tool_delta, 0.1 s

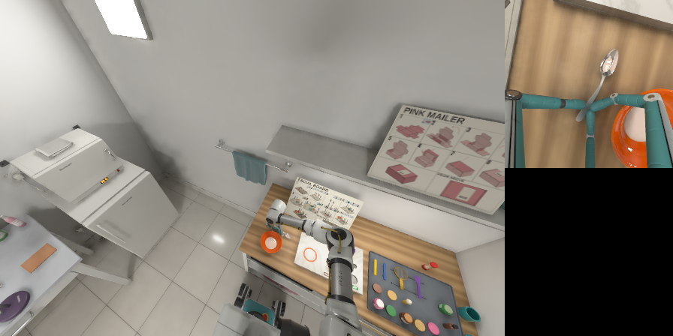R 177 1176 460, 10 99 -8, -67 1 -74, 7, tips 0 -12 166, 5 6 166, -6 7 166. Base. Camera 1163, 0 75 67, 100 0 0

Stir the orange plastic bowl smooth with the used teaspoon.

R499500504500499501493t500505498i498496497m502495497 B500500500
